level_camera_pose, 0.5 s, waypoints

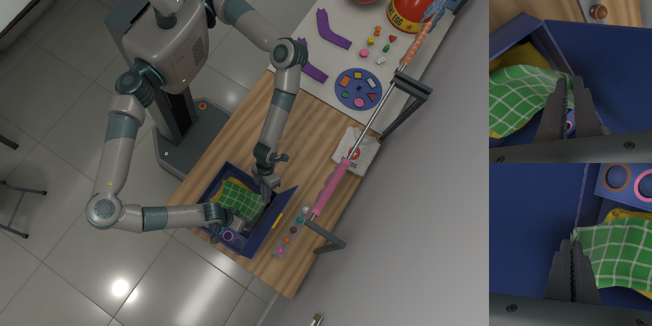R 35 1396 178, 52 86 -3, -74 46 49, 2. L 105 1395 282, 6 87 -49, 55 -44 -71, 9. Base. Camera 1586, 1 95 30, 100 -1 0
R509849294552586497426546549002 L526849320506587451555456429009 B500500500

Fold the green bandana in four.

R507854296545589501423538551002 L525854322500590456558464427004
